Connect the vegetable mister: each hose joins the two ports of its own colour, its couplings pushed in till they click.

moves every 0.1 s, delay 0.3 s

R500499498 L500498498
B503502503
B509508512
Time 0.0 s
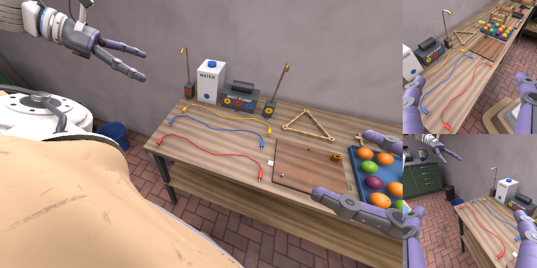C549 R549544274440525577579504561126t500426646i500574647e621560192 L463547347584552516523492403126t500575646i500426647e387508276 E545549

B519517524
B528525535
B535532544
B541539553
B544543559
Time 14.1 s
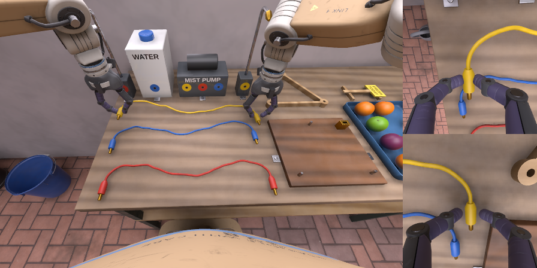C555 R551609347501600494600500504027t500479645i500522646e574519303 L434599342499600500600501503010t500512644i500485646e412514294 E498554

R501501498 Li500552454
R501502498
R502503497t500499501
R501503497
hold
hold
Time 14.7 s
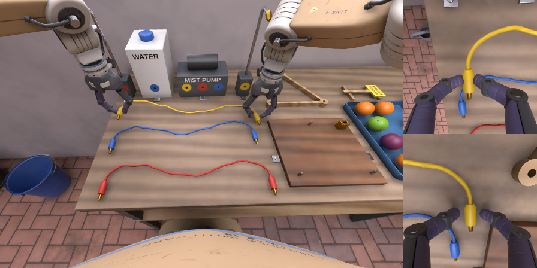C555 R552610347501600494600500504028t500477646i500522647e574520304 L434599342499600500600501503010t500512644i500485646e412514294 E498554

R501499498
hold
R501499498499500500500
hold
Rt500506500i500494500
hold
Rt500506500i500494500
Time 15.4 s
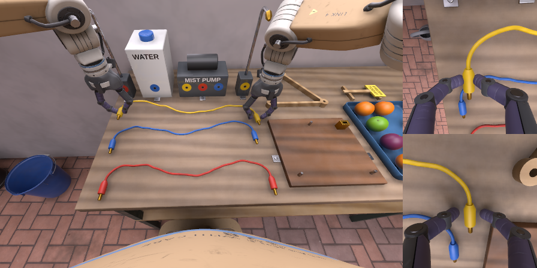C555 R552611347500600493600500504029t500477647i500522647e574521304 L434599342499600500600501503010t500512644i500485646e412514294 E498554

Rt500506500i500494500
Rt500506500i500494500
Rt500502499i500498499 Lt500465476
Rt500517492i500476488
Rt500531481i500457470
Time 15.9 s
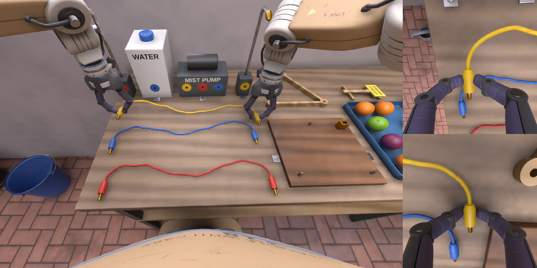C555 R552610347500600493600500504016t500484647i500516647e574521304 L434599342499600500600501503010t500512644i500485646e412514294 E498554

Rt500540471i500447453
Rt500539472i500448455
Rt500538473i500448455
Rt500537474
hold
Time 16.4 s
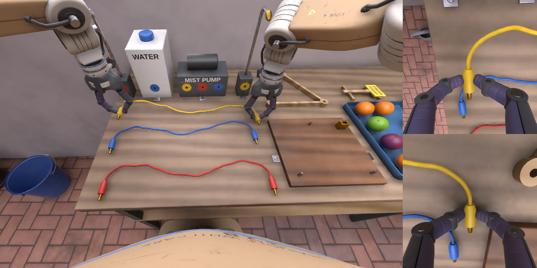C555 R552611347501600493600500504011t500487645i500514646e574521304 L434599342499600500600501503010t500512644i500485646e412514294 E498554

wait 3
R500497497
R500494497
R501488496
R501480495
R500476494
R500476494
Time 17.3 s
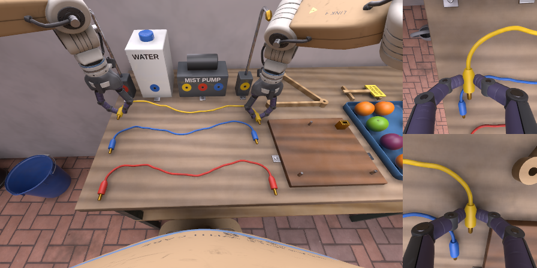C555 R552609346501600493600500504010t500487645i500514646e574519303 L434599342499600500600501503010t500512644i500485646e412514294 E498554

R501481495
R501489496
hold
hold
hold
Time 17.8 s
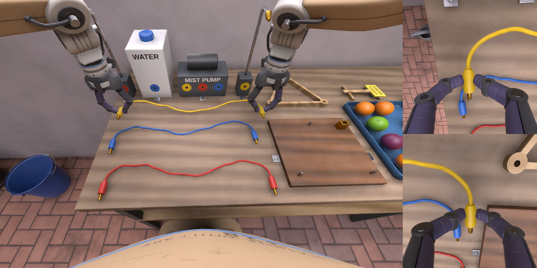C555 R552599345500600493600500504010t500487645i500514646e576513302 L434599342499600500600501503010t500512644i500485646e412514294 E498554

R494489490497507499500 L505492496499492497500
R487479482493514498500 L510485493499484494500e497493497
R482470475488522498500e470487495 L514479491498477490500e493490495
R481468472485526499500e467485493 L517476489496473488500e491489493
R484468473484529499500e472487493 L520474488494471488500e491492493
R487471476483531501500e483491494 L523472488493470488500e491492493
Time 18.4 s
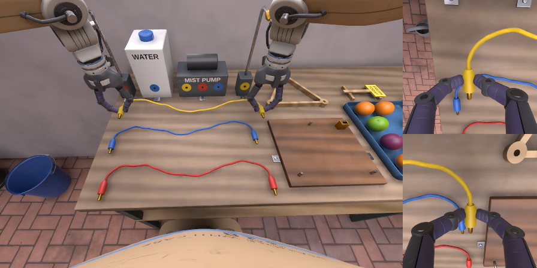C555 R548594340501599486600498492010t500487645i500514646e570510300 L436596341505600500598495517010t500512644i500485646e409512292 E498554

R492477479484531503500i500448454e498495497 L525474488491471488500t500465477i500552453e492496495
R496480481484531504500e514497500 L527474488490471488500e492499496
R499484484486531505500e530499501 L530475488489471489500e495499498
R500487485487531506500e544503500 L532478489487472489500e498502500
R502490487489533506500e557509498 L536481491486471490500
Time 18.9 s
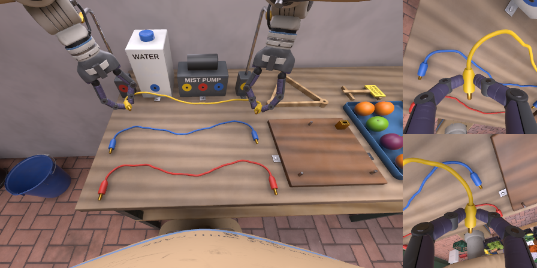C555 R541580328486592463582490444010t500487645i500514646e568503298 L448583336527596496574482564010t500512644i500485646e404508288 E498554

R504492490491533506500e563518495 L538487495485471491500
R505493494492534505500e565523490 L539495500485471492500
R506496496493534504500e560526485 L536503506485471493500
R506498499494533502500 L529510511486471494500
R506501502494534501500 L524515514485471495500
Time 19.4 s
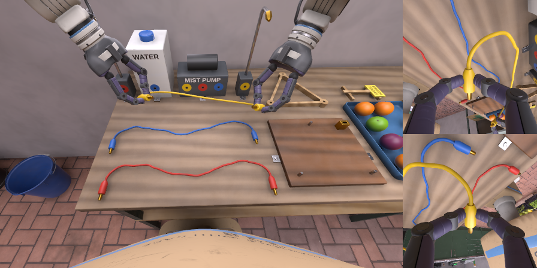C555 R540574323455581463541482411010t500487645i500514646e598509295 L466574332546589493530492595010t500512645i500485646e404512290 E498554

R506503505494534499500 L519517516485471495500
R506506508493534497500 L515518517486470495500
R505508512492533496500 L511517517487471496500
R504510515491533496500 L508517517486471496500
R504513518490533496500 L507518518486470496500
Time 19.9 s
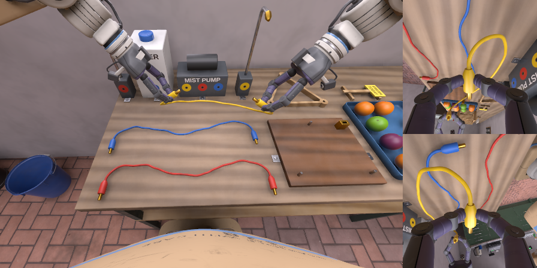C555 R543575325438578488484472405010t500487645i500514646e618521286 L480581340556583497479518596010t500512645i500485646e409523296 E498554

R504515521489532496500 L506518518486470496500
R503517525487532496500 L505517518486470495500
R502520530486532497500 L505517517486470495500
R501522534485531498500 L504516517487471495500
R500525538485530499500 L503516517487472494500
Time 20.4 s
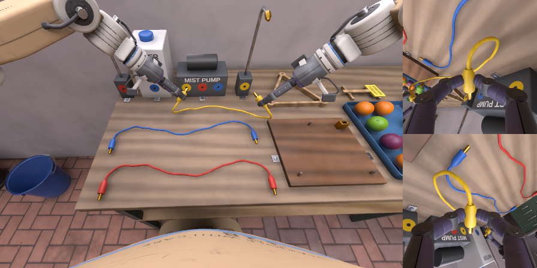C555 R546582336443582508434461436010t500487645i500514646e619526287 L484590350561579507438542566010t500512645i500485646e412534298 E498554

R497527541486528501500t500536475i500448453 L503516517487472493500
R496527542488525502500 L502515516487473494500
R496522535493516501500 L501511513490478495500
R496516526498508500500 L501507509493484496500
R497507514 L500504503496491498500
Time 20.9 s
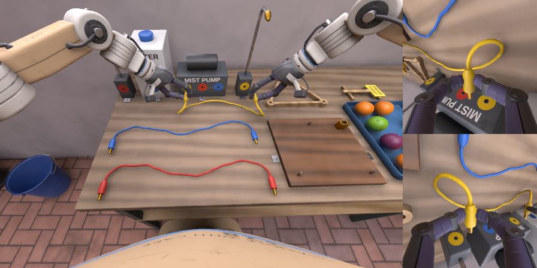C555 R546595355450585513414451489010t500487645i500514646e604531298 L487599360562576519422560516010t500512645i500485646e416543298 E498554

L500499499499496499500
hold
L499499498
hold
hold
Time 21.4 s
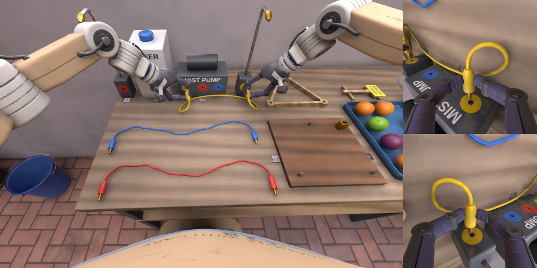C555 R545601365451586515413450500010t500487645i500514646e595533301 L487602363561575525423564494010t500512645i500485646e417546298 E498554

hold
R498499497
hold
hold
hold
R498499499 L499499500501501500500
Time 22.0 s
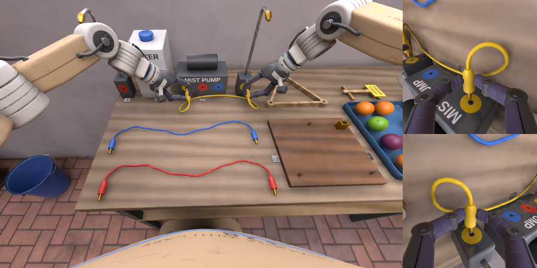C555 R545601365451586515413450500010t500487645i500514646e595533301 L487602363561575525423564495010t500512645i500485646e417546298 E498554

R497499501 L498499502
R497499502 L498499503501501500500
R499498504 L498499504
R500499505 L499499505
R499499504 L500498505i500552452
R499499502502501500500 L499498502501499500500
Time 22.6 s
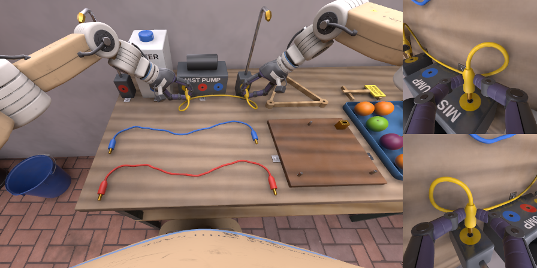C555 R544602366451586515413450500010t500487645i500514646e592533302 L487603365562575525423564496010t500512645i500485646e419545299 E498554

R500498500504502500500 L499497500502498500500
R500498499505503500500 L497496500503498500500
R501497499506503500500 L497495500503498500500
R501497499506503500500 L497495501503497500500
R501496500505503500500 L497495501503497500500
